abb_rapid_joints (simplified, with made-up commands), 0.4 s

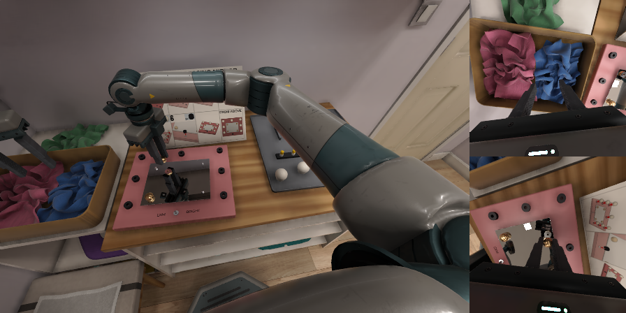R joints 86 5 -86 84 -95 93 -157, 599 85 88, 0 0 -100, 83 -56 0, 23. L joints 83 57 -71 96 87 -103 44, 611 413 155, 0 0 -100, 12 -99 0, 60. Torso joints 648. Base. Head -19 49. Camera 130 -23 570, 62 -21 -76, -33 -95 0
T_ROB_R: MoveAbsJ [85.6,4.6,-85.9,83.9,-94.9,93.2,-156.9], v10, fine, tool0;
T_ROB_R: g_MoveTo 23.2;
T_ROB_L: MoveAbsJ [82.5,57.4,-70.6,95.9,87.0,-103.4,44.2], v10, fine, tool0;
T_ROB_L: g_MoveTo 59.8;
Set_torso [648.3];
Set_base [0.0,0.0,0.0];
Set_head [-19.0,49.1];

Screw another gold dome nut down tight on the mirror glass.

T_ROB_R: MoveAbsJ [85.1,-0.1,-86.6,78.7,-95.7,92.2,-158.5], v100, fine, tool0;
T_ROB_R: g_MoveTo 0.0;
T_ROB_L: MoveAbsJ [82.6,57.4,-70.6,96.0,87.0,-103.4,44.3], v10, fine, tool0;
